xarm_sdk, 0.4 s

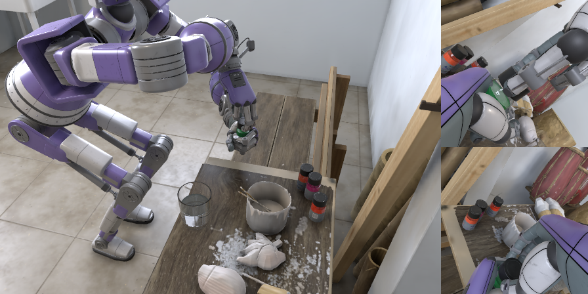R 525 -99 376, 1 0 -100, 61 -79 1, 26, tips 15 27 124, 24 68 125, 6 68 125, -10 43 56. L 508 -159 332, -26 -97 1, -97 26 0, 0, tips 12 -47 120, 21 -36 75, 5 -34 74, -10 -29 68. Camera 677 -895 942, -20 75 -63, 97 26 0
right.set_servo_cartesian([524.7, -99.0, 376.2, 179.6, -0.5, 37.9])
right.set_gripper_position(233)
right.move_thumb(15.5, 26.8, 124.0)
right.move_index(24.0, 68.1, 125.4)
right.move_middle(6.1, 68.2, 125.4)
right.move_ring(-10.0, 43.1, 56.0)
left.set_servo_cartesian([508.2, -159.2, 331.6, -30.4, -89.6, 105.6])
left.set_gripper_position(0)
left.move_thumb(12.3, -47.3, 120.0)
left.move_index(20.5, -35.9, 74.7)
left.move_middle(5.3, -33.6, 73.6)
left.move_ring(-9.5, -28.7, 67.8)

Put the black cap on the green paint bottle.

right.set_servo_cartesian([523.4, -98.0, 375.4, 179.8, -0.2, 38.0])
right.set_gripper_position(284)
right.move_thumb(15.2, 22.8, 124.0)
right.move_index(24.2, 70.0, 125.5)
right.move_middle(6.0, 70.0, 125.6)
right.move_ring(-10.0, 43.2, 56.0)
left.set_servo_cartesian([508.3, -160.1, 331.1, -183.2, -89.9, 258.3])
left.move_thumb(16.3, -68.9, 111.0)
left.move_index(20.1, -34.4, 70.2)
left.move_middle(5.3, -33.8, 69.6)
left.move_ring(-9.5, -30.0, 65.1)
